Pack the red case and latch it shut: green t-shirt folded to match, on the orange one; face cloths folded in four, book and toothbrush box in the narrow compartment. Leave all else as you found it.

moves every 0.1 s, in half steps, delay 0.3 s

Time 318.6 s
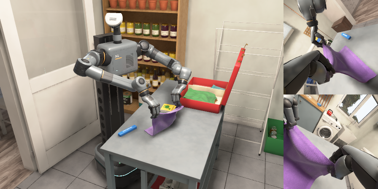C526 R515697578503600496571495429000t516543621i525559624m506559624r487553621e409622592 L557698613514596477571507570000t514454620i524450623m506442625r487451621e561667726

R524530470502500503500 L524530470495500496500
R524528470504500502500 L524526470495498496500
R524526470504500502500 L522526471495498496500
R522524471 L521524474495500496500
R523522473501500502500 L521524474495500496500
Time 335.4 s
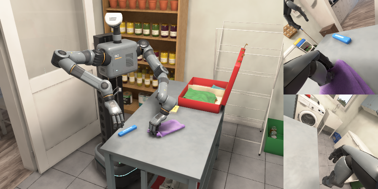C526 R460690547501600500549500413056t517510624i527583625m506583625r484583621e371613608 L517733586501600501583499555002t517458620i525439624m506438624r487444621e532667682

L512460511498500504500
L516458514497500507500m500509497
L524456515495500508500t504479490
L531458518494500509500
L540460524493500512500r500501500
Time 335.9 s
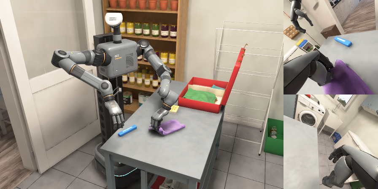C526 R460690547501600500549500413056t517510624i527583625m506583625r484583621e371613608 L521724588499600499583501556001t517458621i525441624m506439624r487445621e538667686

L548462526493500514500i499518493
L556468528489500516500
L558478531489500516500m500509496
R500500500 L559494533489500516500
L558510534489500519500
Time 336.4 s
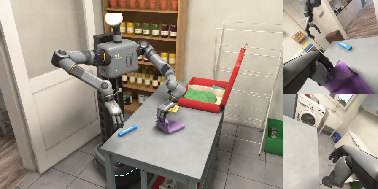C526 R460690547501600500549500413056t517510624i527583625m506583625r484583621e371613608 L531713594489599492582513556001t517458621i525441624m506440625r487446621e545668695

L553524535489500519500
L548528531489500516500
L542532528491500515500
L537532524493500514500
L530532521493500512500
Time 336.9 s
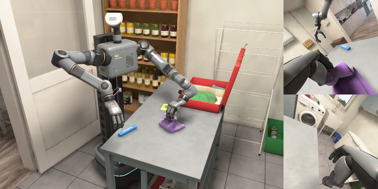C526 R460690547501600500549500413056t517510624i527583625m506583625r484583621e371613608 L545714603473595481578533553001t517457621i525441625m506440625r487446621e550671704

L524530515494500509500
L519528511495500508500
L513524506495500508500
L508520505496500505500
L505516504498500504500
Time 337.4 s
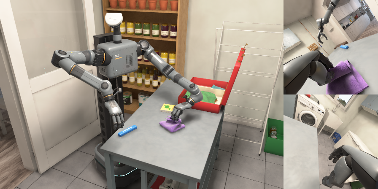C526 R460690547501600500549500413056t517510624i527583625m506583625r484583621e371613608 L553723608463589475574545550000t517457620i525440625m506440625r487446621e549673705

hold
L500502500
hold
hold
hold
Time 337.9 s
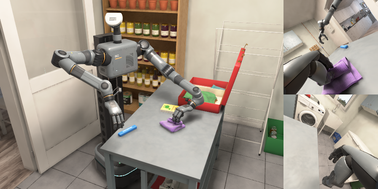C526 R460690547501600500549500413056t517510624i527583625m506583625r484583621e371613608 L554727609459587472572549549000t517457620i525440625m506440625r487446621e547672701

L501498502498502501500t503482492i499517494
Lt502485494i499515495m500508497
L501496502t502491497i499511496m500505498r500499500
L501496502498500501500t501502501i500503498m500502499r500495500
L504496502t500513503i500495500m500496500r499493499
L505496504t500511503i500498500m500499500r499494500
L508496505t500515502i501492500m500493500r499491500
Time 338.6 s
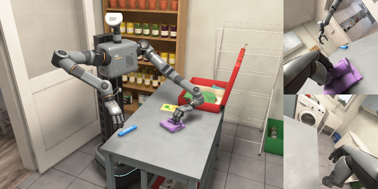C526 R460690547501600500549500413056t517510624i527583625m506583625r484583621e371613608 L555726609458587472572550548001t517458621i525441625m506440625r487445621e547671701

L509496506502500499500t500504500i500498500m500498500r500496500
L512494507t500506500i501494500m500494500r499493500
L510494508t500500499i500499500m500499500r500498500
L513494508501500497500t500506500i501494500m500494500r499493500
L514492510t500501500i500499500m500498500r500499500
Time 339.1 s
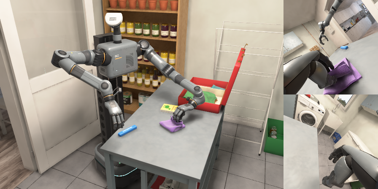C526 R460690547501600500549500413056t517510624i527583625m506583625r484583621e371613608 L556725610458587472572550548021t517472624i525435625m506435625r486435621e548671701

L516486511504500495500t500507500i501494500m500493500r499494500
L519478514506500491500t500502500i500498500m500498500r500499500e520492520
L519470514508500487500t500507500i501493500m500494500r499493500e525490527
L514466510509500485500t500507500i501493500m500494500r499493500
L505468504511500484500
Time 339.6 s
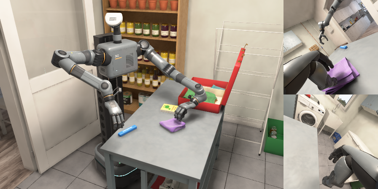C526 R460690547501600500549500413056t517510624i527583625m506583625r484583621e371613608 L560722613461588474574547549033t517478624i526429625m506428625r485428621e550671704

L497470499511500484500
L492472495511500484500
L487472494512500482500
L481472489512500482500
L477474486511500481500
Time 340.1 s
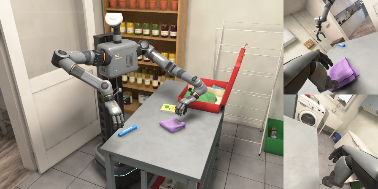C526 R460690547501600500549500413056t517510624i527583625m506583625r484583621e371613608 L563714615475595483579530553047t517485624i526421625m506421625r485421621e555668710

L485484491
L495494496502500496500
hold
hold
hold
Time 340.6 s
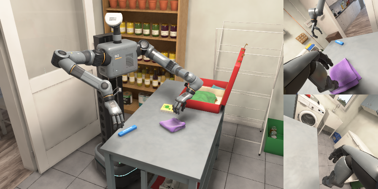C526 R460690547501600500549500413056t517510624i527583625m506583625r484583621e371613608 L559708612488599491582514555048t517485624i526421625m506421625r485421621e557665709

hold
L481502493506500494500
L463506483508498487500i500501500
L457508478509496485500
L461512480510496486500
L462514482510498486500t500499500
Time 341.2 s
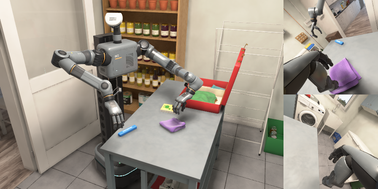C526 R460690547501600500549500413056t517510624i527583625m506583625r484583621e371613608 L558709612490599493582512555048t517485624i526421625m506421625r485421621e556665709

L465516482508498487500m500501500r500501500
L469518482507498488500
L473522484507500488500
L474524486508500490500
L476526485506500491500
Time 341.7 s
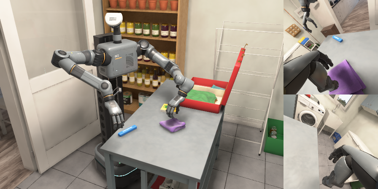C526 R460690547501600500549500413056t517510624i527583625m506583625r484583621e371613608 L548712607503600503581496558047t517485624i526422625m506421625r485421621e554665703

L479532485506500491500
L480536487505500492500
L482538488505500492500
L484538489503500493500
L491524494
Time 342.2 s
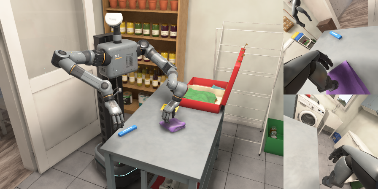C526 R460690547501600500549500413056t517510624i527583625m506583625r484583621e371613608 L542719602512599510580485557046t517485624i526422625m506422625r485422621e549665697

hold
L500500500
hold
L501502502
L501512502
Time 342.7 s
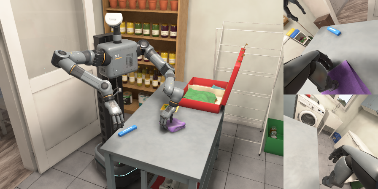C526 R460690547501600500549500413056t517510624i527583625m506583625r484583621e371613608 L539726600516598512580480557046t517485624i526422625m506422625r485422621e545666693

L504522502
L505528504
L505526504
L502520503
L501512502
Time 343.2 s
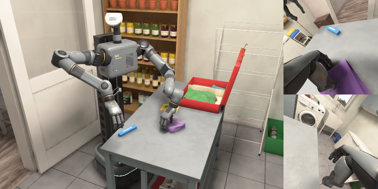C526 R460690547501600500549500413056t517510624i527583625m506583625r484583621e371613608 L539729600516598512580480557046t517485624i526422625m506422625r485422621e545667693

L504510502
hold
L504508502m500499500
Lt500499500
Li500498500
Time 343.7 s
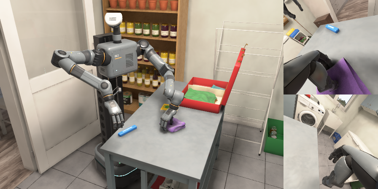C526 R460690547501600500549500413056t517510624i527583625m506583625r484583621e371613608 L540732601516598511580481557046t517485624i526423624m506423625r485422621e544668693

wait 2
L504506502502500496500t500496500i500501501m500501500r500505500
L505506504504500495500t501487498i500506499m500504499r501506500
L505506504506500494500t502477495i499513498m500507498
L505506504506500494500t503470492i499518497m500510498r500504500
L504502502504500495500t502475492i499515497m500509498r500504500
L504502502t502483495i499511498m500508499r501506500
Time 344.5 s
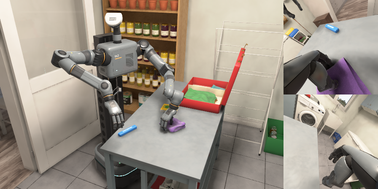C526 R460690547501600500549500413056t517510624i527583625m506583625r484583621e371613608 L540732601517598512580479557042t517482623i526423625m506423624r485425621e544668693

L505502504i499510498m500507500r501507500
L505502504t501489497i499509498m500505500
L506504506t501488496i499510497m500506499r500505500
L508504505t501490497i499509498m500505499r500505500
L509504506t502484495i499512497m500506499
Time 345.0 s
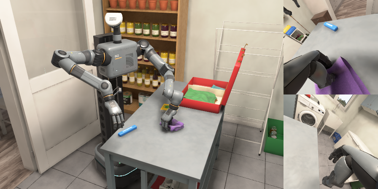C526 R460690547501600500549500413056t517510624i527583625m506583625r484583621e371613608 L541732602520597515579475556013t518464620i525435623m506433623r486432621e544667692

hold
L506504506t502479492i499515496m500508498r500503499
L508504505t502478491i499516495m500509497
L509504506i499517495r500504499
Lt503477490i499517494m500509497
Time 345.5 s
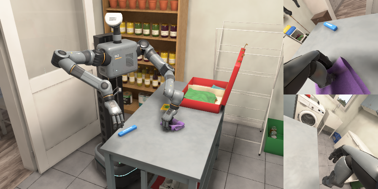C526 R460690547501600500549500413056t517510624i527583625m506583625r484583621e371613608 L542732602520597515579475556012t518464621i525436624m506435624r486437622e545667693

L508504505r500504500
L508502505i499517494m500509497
Lr500504499
L505504504t503476490i499518494
Lm500509497
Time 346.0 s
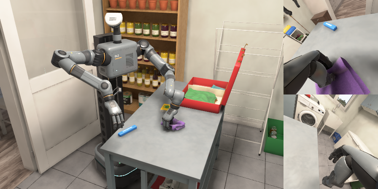C526 R460690547501600500549500413056t517510624i527583625m506583625r484583621e371613608 L543732603520597515579475556010t518463621i525436624m506437624r486438622e545667694

L504504502
L504506502m500510496r500504499
Lt503475489i498518493
hold
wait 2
L505494504
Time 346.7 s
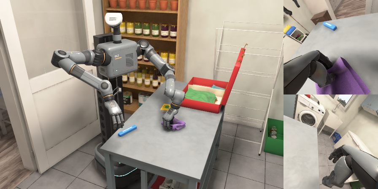C526 R460690547501600500549500413056t517510624i527583625m506583625r484583621e371613608 L544732604520597515579475556010t518464622i525437625m506437624r486440622e545668694

L508482505498500501500
L509474506497500502500
L509470506498500504500
L510466508498498504500
L510462508496498505500
L511460510496498505500
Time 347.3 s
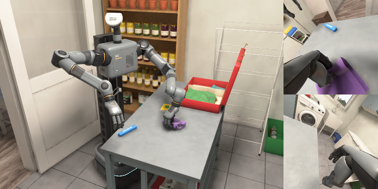C526 R461690547501600500549500413056t517510624i527583625m506583625r484583621e371613608 L545728605520597514579476556010t518464622i525437625m506437624r486440622e547667696

L516456511495496508500
L520450513495492508500
L523446516494488509500
L524446518494484509500
L526448519494482509500
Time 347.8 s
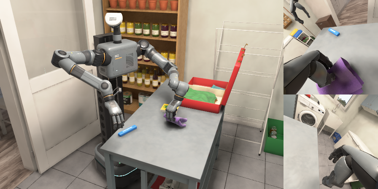C526 R460690547501600500549500413056t517510624i527583625m506583625r484583621e371613608 L548717607514598511578482560010t517463622i525437625m506437624r486440622e552666701

L527450520493482507500
L530454521494482506500
L532460524494480506500
L537464524494478506500
L541468526494474506500
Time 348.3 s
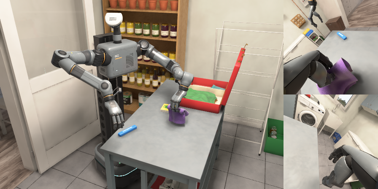C526 R460690547501600500549500413056t517510624i527583625m506583625r484583621e371613608 L555703612506600506569492572009t516463622i525438624m506438624r486441622e557664710

L545468526493472504500
L550470530493470504500
L551470531493468504500
L551472534495466503500
L550474537495466503500e510492556
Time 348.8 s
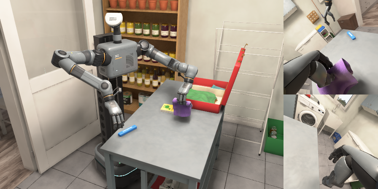C526 R460690547501600500549500413056t517510624i527583625m506583625r484583621e371613608 L565694618501600501551499586009t515463622i525438624m506438624r486441622e561664721

L549476539494466502500i499517494
L549478542494466502500
L544480546497468502500
L538484547498470501500t507474489m500510496r500506498
L534488549497472499500t507474489
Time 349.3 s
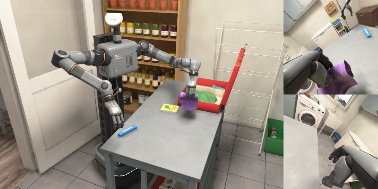C526 R460690547501600500549500413056t517510624i527583625m506583625r484583621e371613608 L579687628499600495522505597009t514464622i525439624m506437624r486441622e563663735

L532488553497474499500
L531488556500474500500i499516494
L534490559500474500500r500506498
L535492561497474499500m500510496
L533490562497474499500
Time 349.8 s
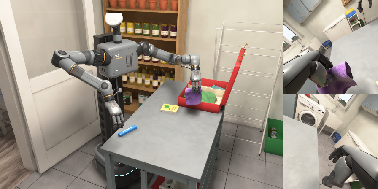C526 R460690547501600500549500413056t517510624i527583625m506583625r484583621e371613608 L589683642501600492495508600009t513464622i525440624m506438624r486441622e562662750

L534490564500476500500i499516494
L535492565500476500500t508473489
L535492565499476498500
L535492568499476498500m500511496
L535494568500478500500t508472488
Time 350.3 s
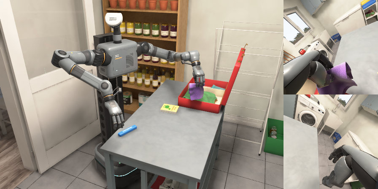C526 R460690547501600500549500413056t517510624i527583625m506583625r484583621e371613608 L598680659503600491473509596008t512464622i525441624m506438624r486442622e559660765

L535496568498478501500
L535496568497478499500i499516493
L534496566499478498500
L532498565500478500500
L532498565500478500500
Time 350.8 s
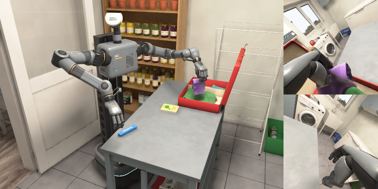C526 R460690547501600500549500413056t517510624i527583625m506583625r484583621e371613608 L607678677506599490453512588008t511465622i525441624m506438625r486442622e552658778

L531500566500480500500i499515494
L527500568500480500500
L523500573500480500500
L520500575501480502500i499515494
L517500577501480502500
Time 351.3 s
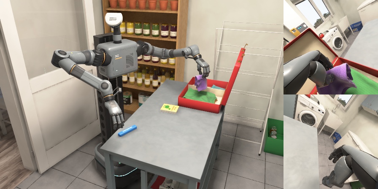C526 R460690547501600500549500413056t517510624i527583625m506583625r484583621e371613608 L615678695508599490437513577008t510465622i525442624m506438625r486442622e544660786

L515500578503480501500
L512502578503480501500m500511496
L510502577504480502500t510471488i499515494
L508502576504480502500
L509502573502482503500
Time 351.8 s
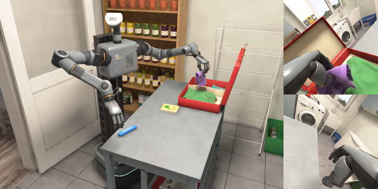C526 R460690547501600500549500413056t517510624i527583625m506583625r484583621e371613608 L620678716509599492424512564008t510465622i524442624m506439625r486442622e536663792

L507502569502484503500
L506502565503484501500i499515494
L506502561503486501500
L507504555502488503500
L505504549502488503500m500511496
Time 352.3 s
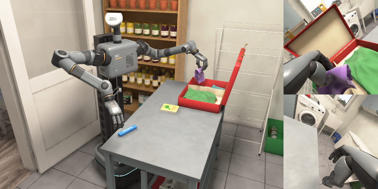C526 R460690547501600500549500413056t517510624i527583625m506583625r484583621e371613608 L622679736507600495415509552008t510465622i524443624m506439625r486442622e528665796

L507506543502488503500
L506510539502490503500t511470488
L506512534502492503500
L505512533501492502500t511469487m500511495
L504512528501492502500
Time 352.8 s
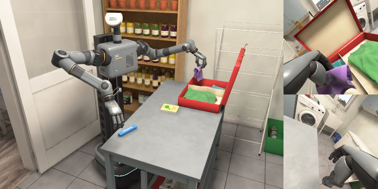C526 R460690547501600500549500413056t517510624i527583625m506583625r484583621e371613608 L623680750505600497410506542007t509466622i524444624m506440625r486442622e523665799

L501508516
hold
L500500500
hold
hold
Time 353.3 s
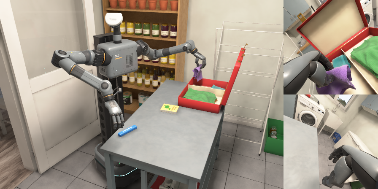C526 R460690547501600500549500413056t517510624i527583625m506583625r484583621e371613608 L624683757504600498407504537007t509466622i524444624m506440625r486442622e522666799

hold
hold
hold
hold
hold
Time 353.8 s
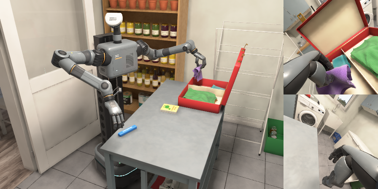C526 R460690547501600500549500413056t517510624i527583625m506583625r484583621e371613608 L624683757504600498407504537007t509466622i524444624m506440625r486442622e521666799

hold
hold
L509512492
L521526484501500502500
L522532486
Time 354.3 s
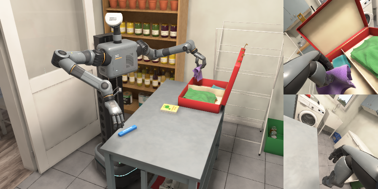C526 R460690547501600500549500413056t517510624i527583625m506583625r484583621e371613608 L624683757504600498407504537007t509466622i524444624m506440625r486442622e522666799

L513534491
L505538497
L497540499
L496542500
L493542504
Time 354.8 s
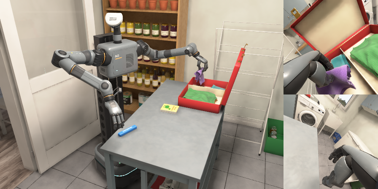C526 R461690547500600500549500413056t517510624i527583625m506583625r484583621e371613608 L628690754503600499407503538007t509466622i524444624m506440625r486442622e524667797

L488536508501498502500e483504506
L479532511502498503500
L476530511502500503500
L479530509500500504500
L492532503
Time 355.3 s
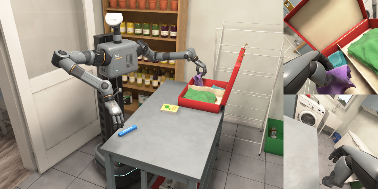C526 R461690547500600500549500413056t517510624i527583625m506583625r484583621e371613608 L625701755502600500407502537007t509466622i524444624m506440625r486442622e521670797

L504534500
L515536493
L518536491
L523538488
L527540487
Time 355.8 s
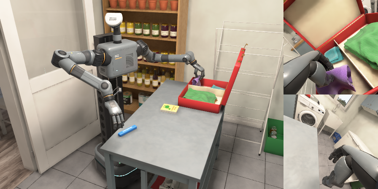C526 R460690547501600500549500413056t517510624i527583625m506583625r484583621e371613608 L623710756500600500407500538007t509466622i524444624m506440625r486442622e517672798

L529536486501498497500
L527532487500500496500
L521528489
L516524492498500497500
L513520494
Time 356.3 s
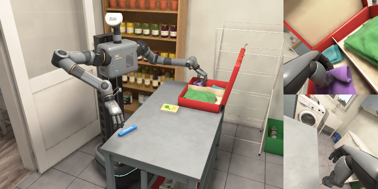C526 R460690547501600500549500413056t517510624i527583625m506583625r484583621e371613608 L630720753500600500407500538007t509466622i524444624m506440625r486442622e522675793

L511520495500498496500
L509514496
L506510498498500497500
L502506499
hold
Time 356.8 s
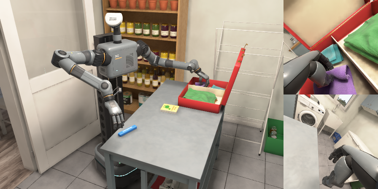C526 R460690547501600500549500413056t517510624i527583625m506583625r484583621e371613608 L634726751503600499407503538007t509466622i524444624m506440625r486442622e525677789

hold
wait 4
L500498500500498500500t511470488
L500496500t509479493i499509496m500507497r500503498
L500496500t508494499i500499500m500501499r500498499
L500494500t508502501i500495501m500499500r500497499
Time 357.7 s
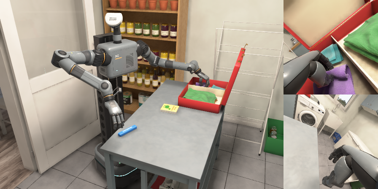C526 R460690547501600500549500413056t517510624i527583625m506583625r484583621e371613608 L634727751505600498408505538007t509466622i524444624m506440625r486442622e525678788

L500492500t507506501i501491500m500495499r499493500
L500492500t506502500i500496500m500499499r500497500
L500492500t504506500i501493500m500494499r499494500
L500490500t502503500i500496500m500498500r500498500
L501486502t501509500i501493500m500493500r499493500
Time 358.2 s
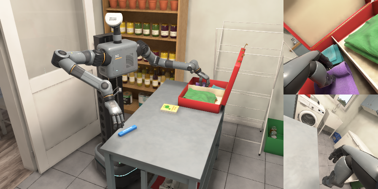C526 R460690547501600500549500413056t517510624i527583625m506583625r484583621e371613608 L635726751505600498407505538016t515470624i525437625m506437625r486438621e525678789

L501482502t499503500i500499500m500498500r500497500
L498474501t498506500i500495500m500494500r499493500
L496466500t498501500i500499500m500498500r500498500
L496458500501502502500t499505500i501494500m500494500r499494500
L496452500502504503500t499501500i500499500m500498500r500499500
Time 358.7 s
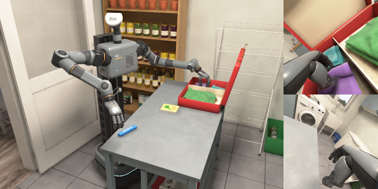C526 R460690547501600500549500413056t517510624i527583625m506583625r484583621e371613608 L635723751505600498407505537032t519478624i526429625m506430625r485430621e525677789

L493452500502504503500t500506500i501494500m500494500r499494500
L489454498501506502500t500502500i500499500m500499500r500499500
L483456492502508503500t500507500i501494500m500494500r499493500
L480454484500510504500t500501500i500499500m500499500r500498500
L474454479500510504500t500506500i501494500m500493500r499494500
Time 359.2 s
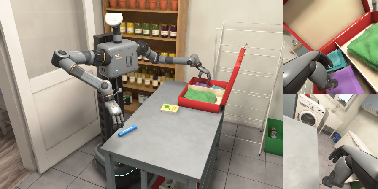C526 R460690547501600500549500413056t517510624i527583625m506583625r484583621e371613608 L633711751503600499408503539041t517482624i526424625m506424625r485424621e526673792

L474460479502510503500t500505500i501495500r500495500
L484474486501508502500m500495500
hold
hold
hold
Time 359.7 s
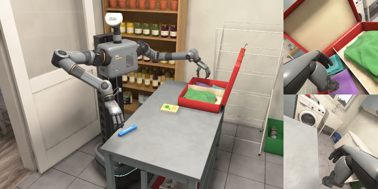C526 R460690547501600500549500413056t517510624i527583625m506583625r484583621e371613608 L628700747500600500412500547055t517489624i527417625m506417625r484417621e526669795

L500500500
Lt500501500i500499500
Lt500506500i501492499m500497500r500499500
Lt500520498i502478494m500484497r499491499
Lt500535490i503469490m500469491r498479496
Lt500536485i504465484m500462485r497468490
